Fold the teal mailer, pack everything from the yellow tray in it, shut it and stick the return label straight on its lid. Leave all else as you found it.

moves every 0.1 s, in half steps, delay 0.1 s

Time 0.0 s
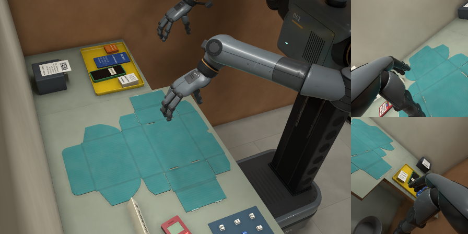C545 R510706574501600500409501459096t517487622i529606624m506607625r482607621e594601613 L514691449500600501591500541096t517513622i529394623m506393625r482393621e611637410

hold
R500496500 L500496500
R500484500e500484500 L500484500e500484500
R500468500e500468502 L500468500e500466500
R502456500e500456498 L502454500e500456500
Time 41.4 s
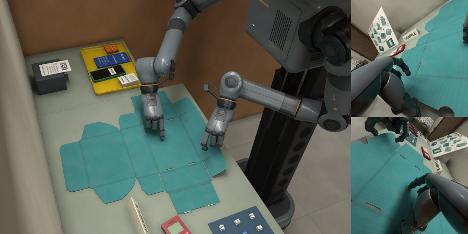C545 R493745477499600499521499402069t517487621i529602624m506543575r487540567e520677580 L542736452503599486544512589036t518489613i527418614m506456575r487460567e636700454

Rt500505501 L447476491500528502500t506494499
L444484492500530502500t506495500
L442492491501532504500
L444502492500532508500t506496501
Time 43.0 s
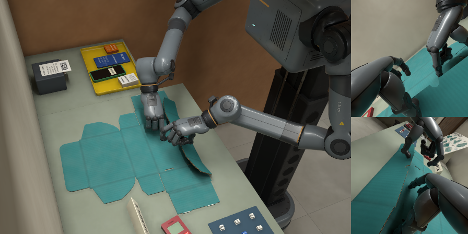C545 R493744477499600499521499402069t516487621i529602624m506543575r487540567e520677580 L510733448464593492590537525037t518491613i527418614m506456575r487460567e630695422

L476540488500506502500
Rt502504501 L477542486500506502500t500497501
L479540486t500498503
Rt503504501 L481536487498500501500
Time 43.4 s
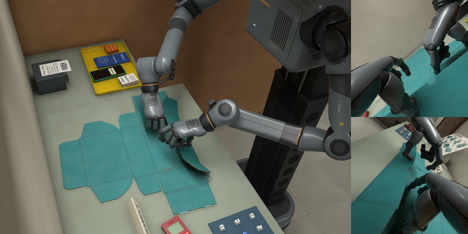C545 R494744477499600499521499402068t515488621i529601625m506543575r487540567e520677580 L508735448464593494591537520033t516487610i527418614m506456575r487460567e628695420

Lt501500505
Rt504504501 L481534487
Lt502500505
Rt504504501
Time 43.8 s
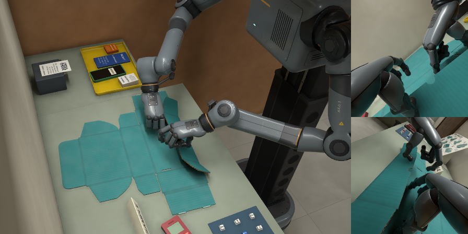C545 R494744477499600499522499402068t515488621i529601625m506543575r487540567e520677580 L508736448464593494591536519034t516487609i527418614m506456575r487460567e628695420

Rt505504501 L483534487t503500505
L488524491
L495510495e508498500
Rt505504501 L500498498
L506486501t502501504
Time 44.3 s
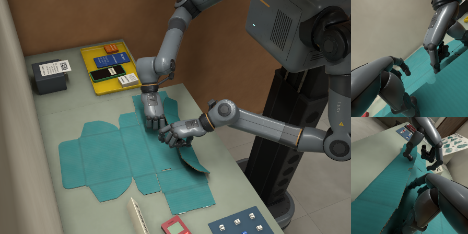C545 R494744477499600499522499403068t516488621i529600625m506543575r487540567e520677580 L508735447465593493591536519033t517487611i527418614m506456575r487460567e628694419

L512474501500508498500t502502503
Rt504504501 L515466500502522492500t502502502i500500501
R502532507 L513462497501530488500
L514460495499534487500t499502502i500498503
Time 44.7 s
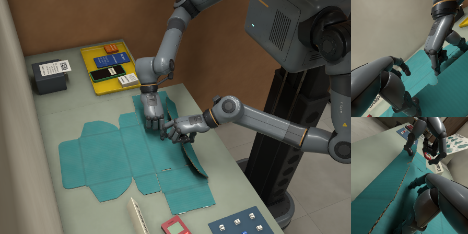C545 R494744477500600499523499403068t517488621i529600625m506543575r487540567e520677580 L511729448466594496593534513036t519489615i527418614m506456575r487460567e630691414

L524466488499536487500t499503502i500497503
L535476478498536485500t498502501
L546488464495536486500t498505505i500495507
L557498453493536488500t498502504i500498504
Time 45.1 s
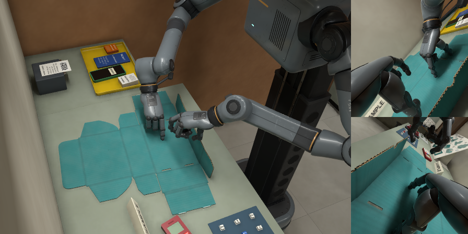C545 R494744477500600499523499403068t517487621i528600625m506543575r487540567e520677580 L518722446475597503596525487040t519492617i527415618m506456575r487460567e630676397

L562504450492536490500t499505506i500496506
L564506450492538490500t500502502i500499501
L564506450493538488500t500505502i500494502
L565506448491536487500t500502501i500499501
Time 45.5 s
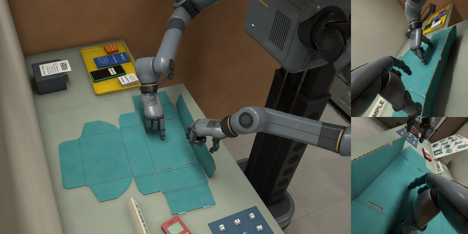C545 R494744477500600499523499403068t517487621i528600625m506543575r487540567e520677580 L532722436483599502590517460047t517497623i528410624m506456575r487460567e635651384

L560506451492534490500t500506501i501494501
L556506452492532490500t500509500i501491500
L551504455492530490500t500503500i500498500
L548504459494526490500t500505499i500496500
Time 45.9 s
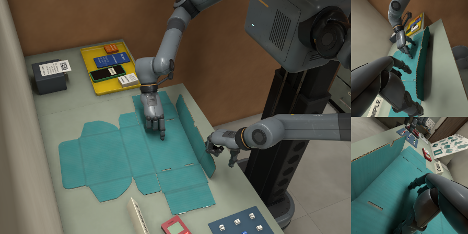C545 R494744477500600499523499403068t517487621i528600625m506543575r487540567e520677580 L545722426490600499578507437057t517503624i528404625m506456575r487460567e635625381

L547504462494526490500t500507498i500494499
Rt503504501 L533504475496520493500
L513502491499510496500
hold
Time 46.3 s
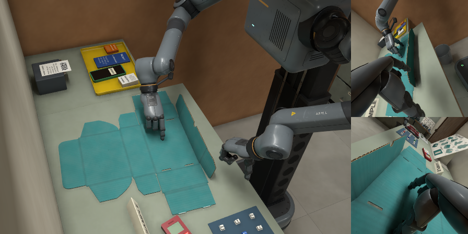C545 R494744477500600499523499403068t517487621i528600625m506543575r487540567e520677580 L555722418494600496566501425068t517511622i529396624m506456575r487460567e635615383

Rt503505501
hold
hold
Rt503504501 L497504497
L499504498
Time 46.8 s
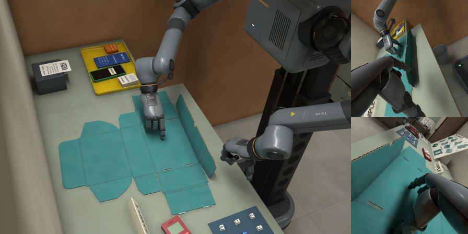C545 R494744477500600499523499403068t517487621i528600625m506543575r487540567e520677580 L556722418495600496565500424071t516513622i529395624m506456575r487460567e635614383

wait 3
Rt503505501
hold
hold
Rt502505501 L485534488500506498500
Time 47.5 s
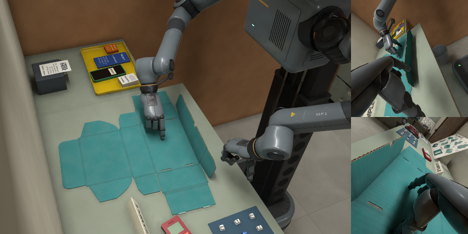C545 R494744477500600499523499403068t517487621i528600625m506543575r487540567e520677580 L556723418495600496565500424071t516513622i529395624m506456575r487460567e635614383

L472560479500512498500e454548480
L462554478
L454534478500504500500
L447516480502502499500
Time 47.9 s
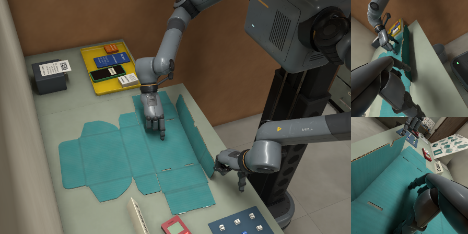C545 R494744477500600499523499403068t517487621i528600625m506543575r487540567e520677580 L550732414496600497560500420071t516513622i529395624m506456575r487460567e628622380

L437502482506504500500
L431500489509506498500
L431504497509506496500i500499500
L435510510511512499500
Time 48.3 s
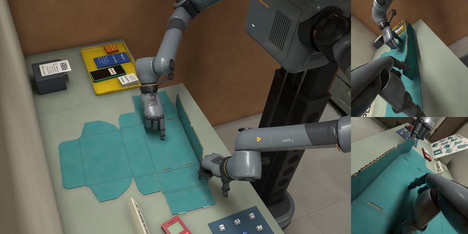C545 R494744477500600499523499403068t517487621i528600625m506543575r487540567e520677580 L538733412497600502557503418070t516513622i529396624m506456575r487460567e620629378

L441516522512522501500
L449520528510530501500i500498499
L455522532507534498500i500497499
Ri499490502 L461522540499534496500e428532515
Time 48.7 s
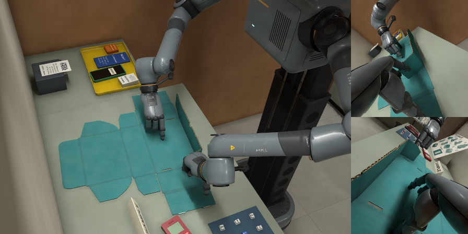C545 R494744477500600499523499403068t517487621i528600625m506543575r487540567e520677580 L526736417498599510542510410069t516513622i529398625m506456575r487460567e608640378

L469522548493534494500i500495498
L485520552489532493500i500495498
L501522554489528493500
L511518544493518496500
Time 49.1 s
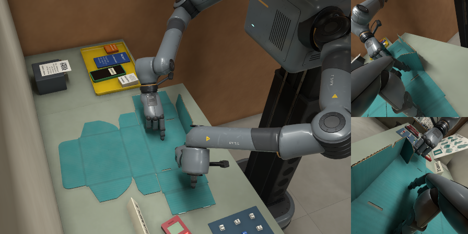C545 R494744477500600499523499403068t517487621i528600625m506543575r487540567e520677580 L522741427505600505518504402070t516513622i529396624m506456575r487460567e594646382

L514512526
L499492496500498500500
L484472467504492501500
L483456454507484504500
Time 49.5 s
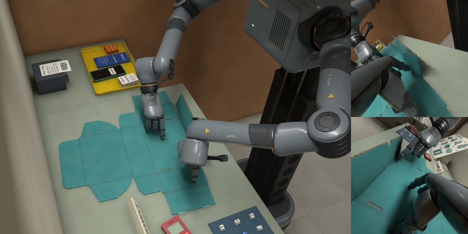C545 R494744477500600499523499403068t517487621i528600625m506543575r487540567e520677580 L523740431505600503514502401071t516513622i529395624m506456575r487460567e592647383

L493448453507478504500
L504436453509472504500i500499499e554454481
L507430456509470504500t501498501i500503501e562448483
L489448462505468505500e542460490
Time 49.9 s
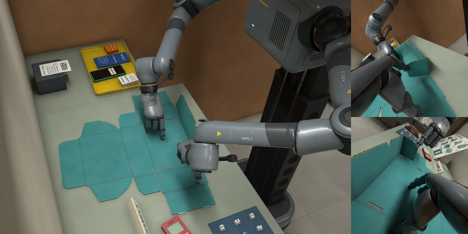C545 R494744477500600499523499403068t517487621i528600625m506543575r487540567e520677580 L523727421500600510532509406070t516513622i529396624m506456575r487460567e601639379

L467474469503466505500t500493502i500502501
L442498475499466504500t500501500i500502500
L431514478497466503500t500492502i500508502m500500499r500500499
L428520484497466503500t500496501i500501500m500500501r500500501
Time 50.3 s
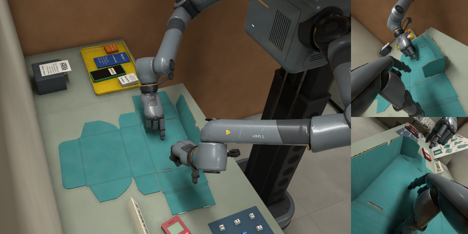C545 R494744477500600499523499403068t517487621i528600625m506543575r487540567e520677580 L515722415494599510554511416065t517509623i528400625m506456575r487460567e606634378

L428520484497466503500t500493501i500505500r500500501
L428522484497464505500t500496500i500507498m500500501r500500501e457500508
L428522482495464505500t499495500i499508497e454496509
L428522482495464505500t500492497i500508493r500500499e454496511
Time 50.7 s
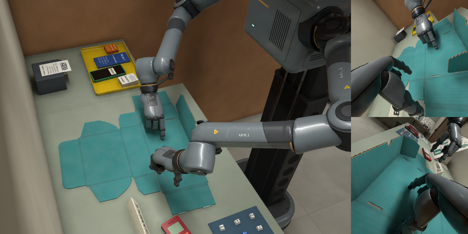C545 R494744477500600499523499403068t517487621i528600625m506543575r487540567e520677580 L500726411490599505574511433053t517502624i528409625m506456575r487460567e598636379

L430524484495466505500t500490492
L439538489497472505500t501490489i500504493
L451556492497478503500t500496493i500503495
L471572493498486501500t500497499i500504499m500500499
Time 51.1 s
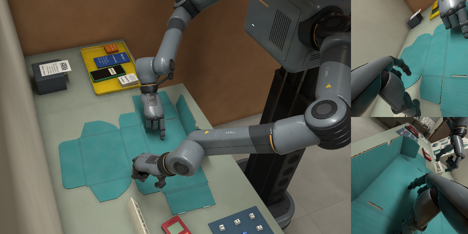C545 R494744477500600499523499403068t517488621i528600625m506543575r487540567e520677580 L487732408487599500587511452037t518490616i527416617m506456575r487460566e588638382

L486572497t500492500i499510497m500500497r500500498
L496548499t500498500i500502500m500500499r500500501
Lt500495498i500504498m500500498r500500498
Lt500493498i500505499m500500497r500500497
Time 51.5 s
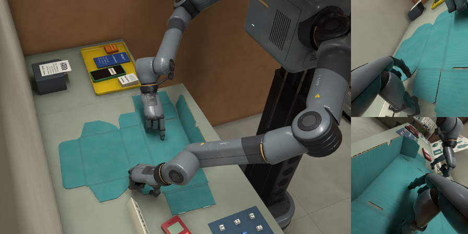C545 R494744477500600499523499403068t517487621i528600625m506543575r487540567e520677580 L485743408486599499589512455030t517486615i527423615m506456573r487460566e586649386

Lt500494499i500506499r500500497
Lt500506499i501494500m500500503r500500502
Lm500500504
hold
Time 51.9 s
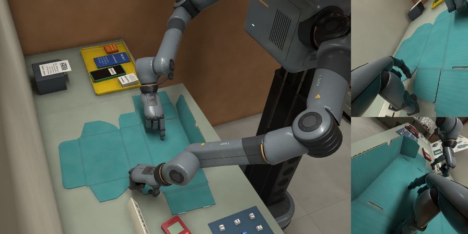C545 R494744477500600499523499403068t517487621i528600625m506543575r487540567e520677580 L485743408486599498589512455027t517484614i527423614m506456573r487460565e586650386

hold
L492510498
L488520497
L488520499
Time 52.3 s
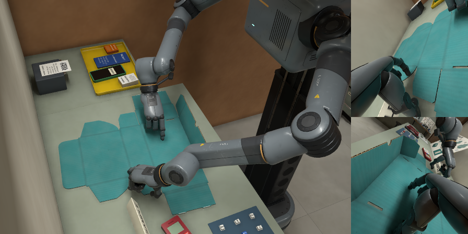C545 R494744477500600499523499403068t517487621i528600625m506543575r487540567e520677580 L485744408486599498589512455036t517490613i527418614m506456575r487460566e585650386

L489516501500500500500
L492510506
L494510509
L494510509
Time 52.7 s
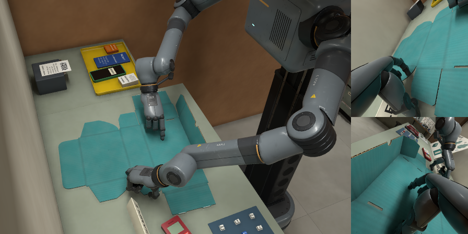C545 R494744477500600499523499403068t517488621i528600625m506543575r487540567e520677580 L483746409486599498589512455036t517490613i527418614m506456575r487460566e583652387

L494510509
L494510509502500500500
L494508509
Lt503498500
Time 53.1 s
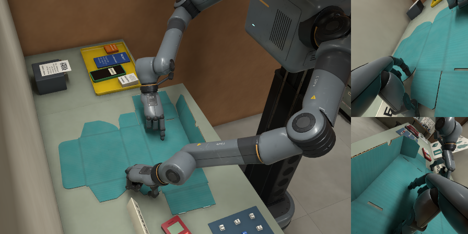C545 R494744477500600499523499403068t517487621i528600625m506543575r487540567e520677580 L483746410486599498589512455037t515491613i527418614m506456575r487460566e584653388

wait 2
L495506505t504497500
L495502505
L494498507t505497500
L492494506
L494490507t506496499
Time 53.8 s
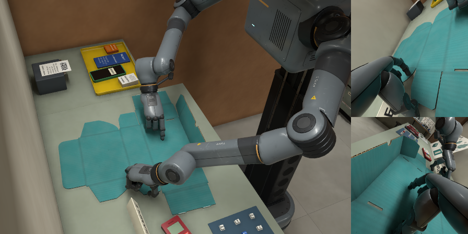C545 R494744476500600499523499403068t517487621i528600625m506543575r487540567e520677580 L483745410486599498589512455037t515491614i527418614m506456575r487460567e584653388

L494488509
L493486511
L492480515t506495498
L492470523502502500500
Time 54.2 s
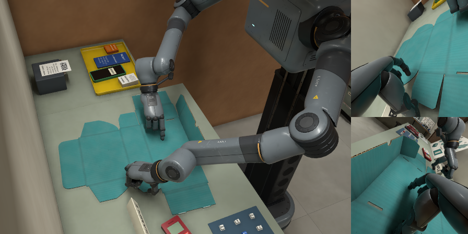C545 R494744476500600499523499403068t517487621i528600625m506543575r487540567e520677580 L483742410486599498588512455037t516491614i527418614m506456575r487460566e585651387

L490464532502506500500
L487466542502516499500
L486474548502524499500
L487482550502530499500t507495499
